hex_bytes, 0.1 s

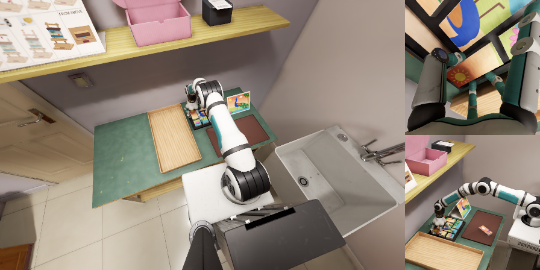R -78 903 734, 0 100 0, -93 0 -36, 56, tips 0 -35 147, 109 -35 133, 21 30 147, -21 30 146, -105 -34 136. Base. Camera 938, 0 87 50, 100 0 0

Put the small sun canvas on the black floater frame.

80A806814800800800AA4800800800800800800800800800800800800800800800800800800
